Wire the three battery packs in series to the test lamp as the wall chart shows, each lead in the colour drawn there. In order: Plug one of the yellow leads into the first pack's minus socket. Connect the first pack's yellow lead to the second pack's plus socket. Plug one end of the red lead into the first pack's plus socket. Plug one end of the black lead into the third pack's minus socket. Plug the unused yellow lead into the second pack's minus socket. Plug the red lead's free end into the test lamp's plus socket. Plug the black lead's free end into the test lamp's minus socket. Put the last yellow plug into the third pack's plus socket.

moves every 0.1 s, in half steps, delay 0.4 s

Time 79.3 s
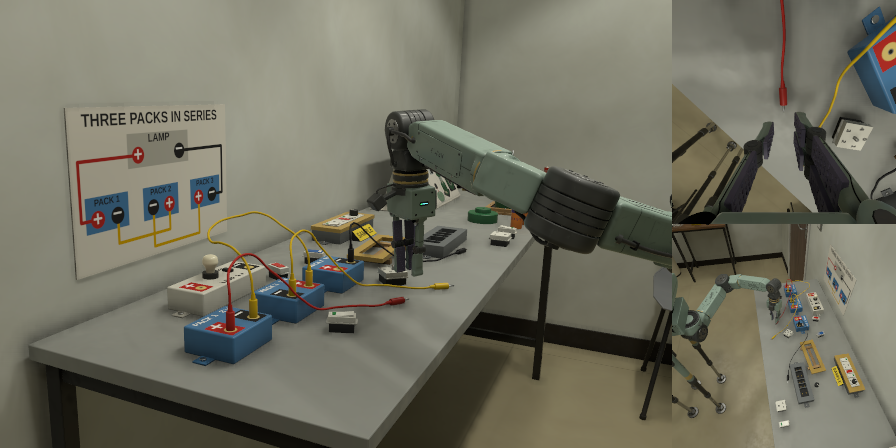C512 R537581531506600503455500589025e578539453

R480512490500498500500
R464528482500494500500
R458540477500494500500
R467546482500496500500
R483542490
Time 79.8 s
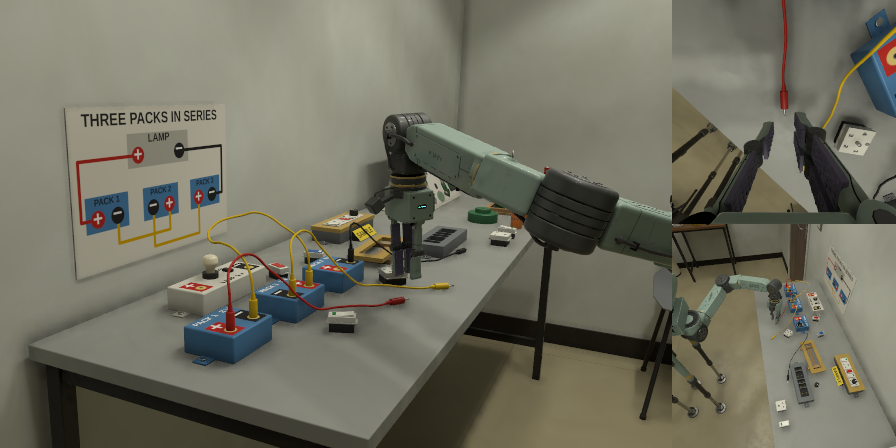C512 R536582530506600503455500589025e578540453

R493532498
R499518498
R500510500
hold
hold
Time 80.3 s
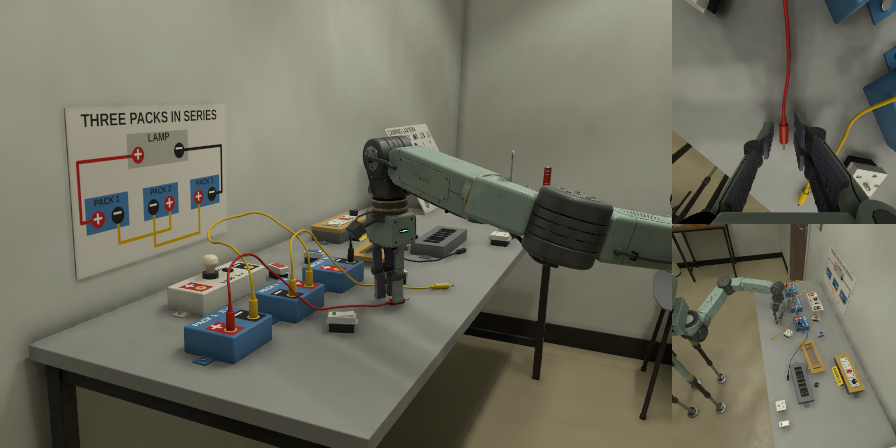C512 R528592526507600503451500587025e577545452

R500500500500500500475
hold
hold
hold
hold
hold
